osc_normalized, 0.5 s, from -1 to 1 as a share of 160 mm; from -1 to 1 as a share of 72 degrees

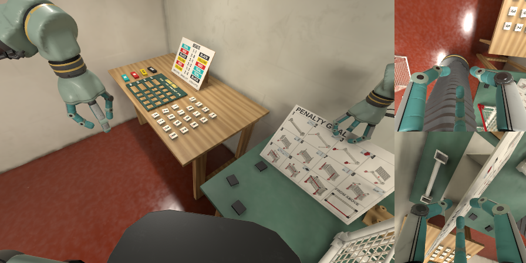R 605 -494 255, 0 0 -100, -71 71 -1, 39, tips 0 -26 146, 25 15 146, -23 14 147. L 405 327 398, 0 0 -100, 99 -16 0, 44, tips 0 30 147, 26 -15 147, -26 -15 147. Base. Head 8 46. Camera 106 11 714, 68 10 -72, 14 -99 0

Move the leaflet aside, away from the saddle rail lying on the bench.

[0.000, 0.000, 0.000, 0.000, 0.000, 0.000, 0.68, 0.000, 0.048, 0.000, -0.028, -0.017, 0.000, 0.040, -0.022, 0.000, 0.000, 0.000, 0.000, 0.000, 0.000, 0.000, 0.38, 0.000, 0.000, 0.000, 0.000, 0.000, 0.000, 0.000, 0.000, 0.000, 0.000, 0.000, 0.000, 0.000, 0.000]
